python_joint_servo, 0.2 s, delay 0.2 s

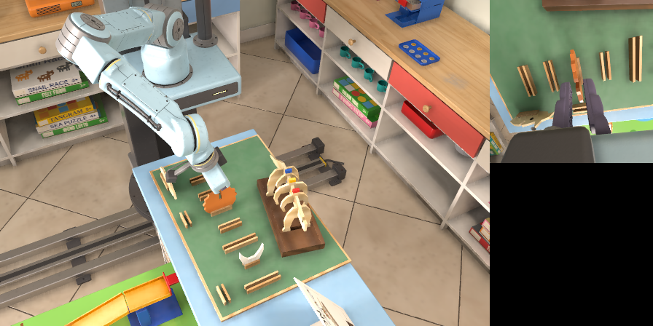R joints 48 62 64 94 -59 66 -86, 604 -50 127, 0 34 -94, 100 1 0, 15. Torso joints 519. Camera 1331 -326 1021, -61 29 -73, 43 90 0
arm.servo_j([0.840, 1.086, 1.119, 1.633, -1.026, 1.148, -1.495])
arm.gripper.move(0.015)
torso.move(0.519)

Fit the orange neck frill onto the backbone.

arm.servo_j([0.820, 1.139, 1.070, 1.640, -1.050, 1.074, -1.463])
